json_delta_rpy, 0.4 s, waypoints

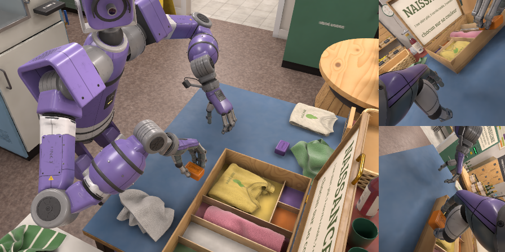R 400 -92 921, 39 -4 -92, 9 100 0, 32, tips 15 25 124, 21 72 125, 4 73 125, -13 69 122. L 374 171 878, -2 -5 -100, -95 31 0, 57, tips 15 -11 125, 21 -82 125, 4 -83 126, -12 -83 122. Base. Camera 696 -706 1699, -33 67 -66, 89 45 0

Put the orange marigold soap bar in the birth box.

{"right": {"position": {"x": 68.0, "y": 7.9, "z": 10.6}, "rotation": {"roll": 0.0, "pitch": 0.1, "yaw": 1.7}, "grip": 0.18, "thumb": {"thumb_x": 1.1, "thumb_y": 23.3, "thumb_z": -6.9}, "index": {"index_x": -0.3, "index_y": -15.7, "index_z": -3.0}, "middle": {"middle_x": 0.2, "middle_y": -8.6, "middle_z": -2.0}, "ring": {"ring_x": 0.2, "ring_y": -2.5, "ring_z": -0.4}}, "left": {"position": {"x": 0.1, "y": 0.0, "z": 0.0}, "thumb": {"thumb_x": -0.2, "thumb_y": 0.3, "thumb_z": 0.0}, "index": {"index_x": 0.0, "index_y": -0.1, "index_z": 0.0}, "middle": {"middle_x": 0.0, "middle_y": -0.1, "middle_z": 0.0}, "ring": {"ring_x": 0.0, "ring_y": -0.1, "ring_z": 0.0}}, "base": {"forward": -0.1, "left": 0.3, "turn_left": 0.0}}
